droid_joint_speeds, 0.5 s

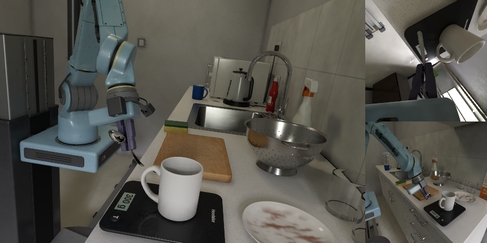R joints 41 20 -13 114 13 20 25, 391 -412 117, 32 -38 -87, 93 -5 36, 5. Torso joints 507. Camera 539 -901 322, -8 96 -27, 99 12 11

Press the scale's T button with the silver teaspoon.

[-0.70, -0.13, -0.29, 0.31, 0.46, -0.08, 1.23, 1.00, 0.000]
